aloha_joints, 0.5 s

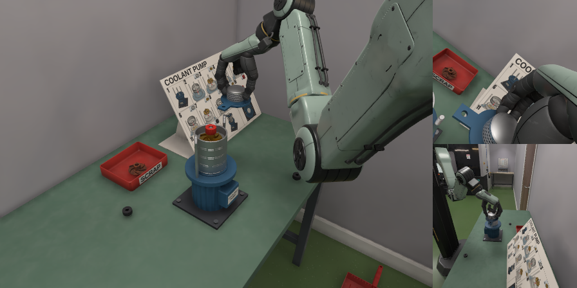R joints 46 22 105 27 -99 -38, 543 -323 294, 1 -1 -100, 100 7 1, 42, tips 20 25 148, 31 86 150, 8 87 150, -14 52 67. Torso joints 755. Camera 85 327 678, 51 -63 -58, -77 -63 1
[0.795, 0.391, 1.827, 0.476, -1.729, -0.670, 0.36, 0.020, 0.025, 0.148, 0.031, 0.086, 0.150, 0.008, 0.087, 0.150, -0.014, 0.052, 0.067, 0.755]

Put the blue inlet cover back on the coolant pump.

[0.644, 0.228, 2.121, 0.414, -1.808, -0.503, 0.24, 0.022, 0.051, 0.142, 0.030, 0.075, 0.147, 0.007, 0.074, 0.146, -0.014, 0.052, 0.067, 0.755]
